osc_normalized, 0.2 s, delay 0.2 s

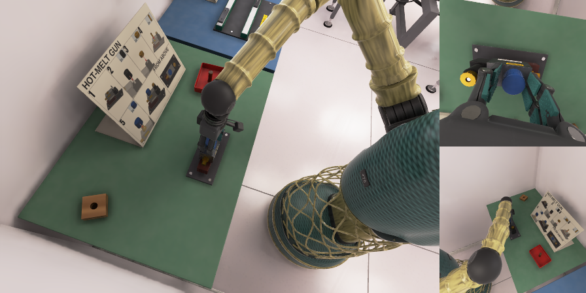R 751 -94 118, 0 0 -100, 47 88 0, 53. Camera 808 286 825, -11 -46 -88, -99 1 12

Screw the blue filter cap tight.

[0.000, 0.002, 0.000, 0.001, -0.001, 0.629, 0.05]
